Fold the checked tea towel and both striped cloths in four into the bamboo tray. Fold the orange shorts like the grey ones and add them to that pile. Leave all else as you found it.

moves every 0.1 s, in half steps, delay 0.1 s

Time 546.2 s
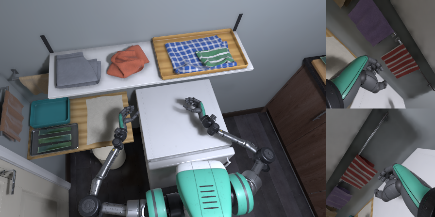C562 R547796418406502534534503594032t515523624i521570626m504571626r487571622l472573609e656811340 L470794403575504566566495425031t515477624i521430625m504430625r488429621l473427609e426791273

R495502513500500500500 L495506513
R496500511e487520504 L496502511508498498500e503500510
R496504511e485510496 L496508511e504482509
R498486510e486490489 L498486510e506460508
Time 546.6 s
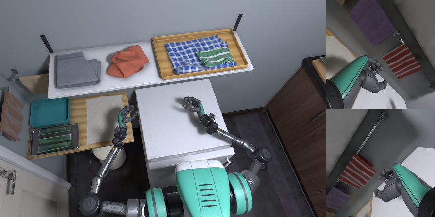C562 R546797421406502534534504594032t515523624i521570626m504571626r487571622l472573609e655815342 L469795406575504566566495425031t515477624i521430625m504430625r488429621l473427609e426794275

R499504507503500501500e484498490 L498504505e505468511
R496504511 L496506511
R495504513e485520505 L495506513508500498500e503502510
R494506514e484510499 L496510515505500497500e504484509
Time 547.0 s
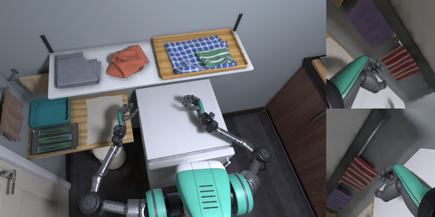C562 R545797423406501534534502594032t515523624i521570626m504571626r487571622l472573609e653816343 L468795408575503566566496425031t515477624i521430625m504430625r488429621l473427609e426792276

R496486511e484490490 L496484511e506462508
R498500505e484498490 L500502504e507468510
R497502508 L497504508
R495504513e486518502 L497508512508498498500e503502510
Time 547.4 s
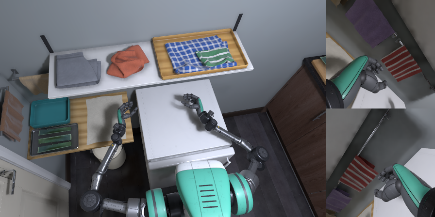C562 R544796425406501534534502594032t515523624i521570626m504571626r487571622l472573609e651817344 L468794410575503566566496425031t515477624i521430625m504430625r488429621l473427609e426792279

R494506516500500500500e485508496 L496512515e504482509
R498486510e484490490 L498484510e508460507
R499502503e483496488 L497502504e507468510
R497504508e484500490 L497504508e507472510
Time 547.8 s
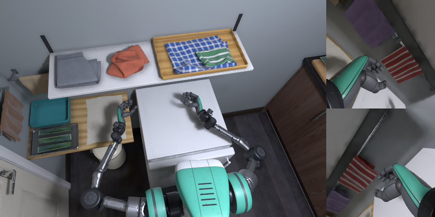C562 R544796428406501534534502594032t515523624i521570626m504571626r487571622l472573609e649820345 L467794413575503566566497425031t515477624i521430625m504430625r488429621l473427609e426793281

R495504513500502500500 L495508513
R495502513e484518503 L498506514508500498500e503500512
R494504512500500500500e485506496 L497510512e505480511
R498486510e483486488 L498482510e508458507
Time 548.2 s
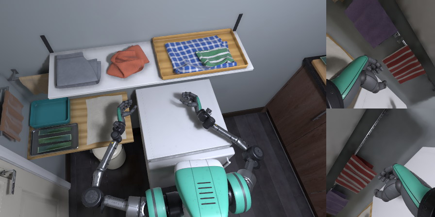C562 R542798431406501535535502594032t515523624i521570626m504571626r487571622l472573609e647824347 L466796416575503566566497425031t515477624i521430625m504430625r488429621l473427609e426796283

R498504505e483494488 L498504505e507468510
R496504511502500499500 L498506510507498497500
R495504513 L497508512
R494508516500500500500e488518508 L496512515505500497500e501510511
